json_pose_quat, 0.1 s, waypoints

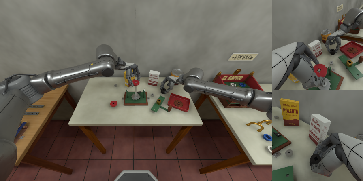R 672 -204 791, -12 36 -93, 95 32 0, 25, tips 15 29 134, 26 70 136, 7 70 135, -12 46 60. L 613 1 924, -22 -30 -93, -82 57 0, 26, tips 14 -20 134, 16 -76 135, 7 -49 68, -11 -47 60. Base. Head 0 46. Camera 137 -1 1341, 69 0 -72, 0 -100 0
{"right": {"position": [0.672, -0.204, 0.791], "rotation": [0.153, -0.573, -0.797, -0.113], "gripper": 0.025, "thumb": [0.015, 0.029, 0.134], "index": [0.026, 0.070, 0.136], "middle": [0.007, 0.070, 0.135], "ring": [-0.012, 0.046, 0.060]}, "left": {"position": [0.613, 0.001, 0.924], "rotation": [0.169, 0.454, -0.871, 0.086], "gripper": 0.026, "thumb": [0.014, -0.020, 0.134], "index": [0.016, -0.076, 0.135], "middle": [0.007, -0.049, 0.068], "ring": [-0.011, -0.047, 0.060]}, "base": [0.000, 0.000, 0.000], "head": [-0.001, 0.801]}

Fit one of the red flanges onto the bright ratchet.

{"right": {"gripper": 0.010, "thumb": [0.016, 0.051, 0.127], "index": [0.024, 0.057, 0.132], "middle": [0.006, 0.061, 0.132]}, "left": {"position": [0.613, 0.001, 0.916], "rotation": [0.169, 0.451, -0.872, 0.089], "gripper": 0.011, "thumb": [0.014, -0.046, 0.128], "index": [0.020, -0.051, 0.127], "middle": [0.007, -0.048, 0.068]}, "head": [0.005, 0.801]}
